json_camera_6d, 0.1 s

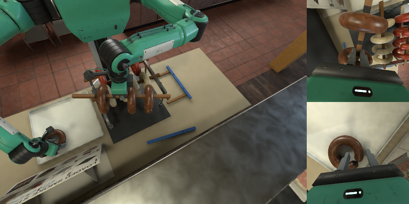R -496 217 778, -2 13 99, 94 35 -3, 50. L -124 -27 599, -9 49 87, -5 -87 48, 13. Base. Camera 864, 7 -47 -88
{"right": {"position": [-0.496, 0.217, 0.778], "rotation": [0.349, -0.928, 0.129, 0.937, 0.348, -0.026], "gripper": 0.050}, "left": {"position": [-0.124, -0.027, 0.599], "rotation": [-0.995, 0.005, -0.103, -0.055, -0.873, 0.484], "gripper": 0.013}, "base": [0.000, 0.000, 0.000]}

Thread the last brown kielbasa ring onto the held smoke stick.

{"right": {"position": [-0.496, 0.218, 0.794], "rotation": [0.350, -0.928, 0.131, 0.937, 0.350, -0.025], "gripper": 0.050}, "left": {"position": [-0.124, -0.028, 0.597], "rotation": [-0.995, 0.008, -0.099, -0.055, -0.873, 0.485], "gripper": 0.000}, "base": [0.000, 0.000, 0.000]}
